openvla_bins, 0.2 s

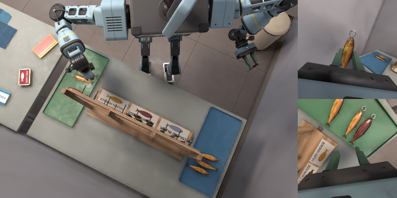R -343 -145 1353, 0 19 98, -44 -88 17, 49. L 596 -191 1313, 41 89 -17, -91 41 -8, 30. Base. Camera 1447, 0 -19 -98

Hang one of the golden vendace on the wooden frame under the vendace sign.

128 128 128 128 128 128 113 128 128 128 128 128 128 65 128 128 127
